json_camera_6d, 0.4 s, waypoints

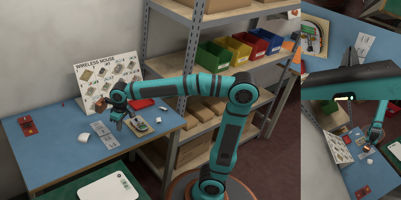R -161 145 1410, -8 81 58, -43 49 -75, 5. Camera 1829, 8 -81 -58
{"arm": {"position": [-0.161, 0.145, 1.410], "rotation": [0.898, 0.313, -0.310, -0.433, 0.493, -0.755], "gripper": 0.005}}

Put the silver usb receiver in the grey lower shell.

{"arm": {"position": [-0.064, 0.110, 1.481], "rotation": [0.625, 0.496, -0.603, -0.777, 0.318, -0.543], "gripper": 0.000}}
